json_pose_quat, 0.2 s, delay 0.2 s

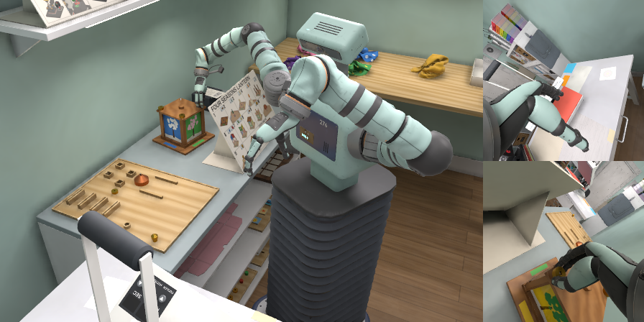R 123 -669 171, -1 0 -100, 75 66 -1, 16, tips 12 26 104, 20 53 105, 5 56 106. L 469 260 512, 0 0 -100, -100 0 0, 81, tips 13 10 103, 18 -89 104, 3 -90 105. Base. Camera 952 886 1036, -46 -69 -55, -83 55 0
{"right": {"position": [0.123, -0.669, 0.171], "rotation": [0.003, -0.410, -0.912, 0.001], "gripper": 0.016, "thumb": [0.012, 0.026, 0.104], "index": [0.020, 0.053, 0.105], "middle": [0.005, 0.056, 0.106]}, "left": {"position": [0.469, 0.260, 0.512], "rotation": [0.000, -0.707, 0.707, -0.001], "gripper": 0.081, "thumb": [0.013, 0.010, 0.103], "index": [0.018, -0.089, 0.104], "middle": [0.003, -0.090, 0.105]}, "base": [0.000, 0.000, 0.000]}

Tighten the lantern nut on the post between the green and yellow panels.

{"right": {"position": [0.124, -0.669, 0.172], "rotation": [0.000, -0.668, -0.744, 0.002], "gripper": 0.000, "thumb": [0.015, 0.050, 0.094], "index": [0.019, 0.043, 0.102], "middle": [0.004, 0.043, 0.100]}}
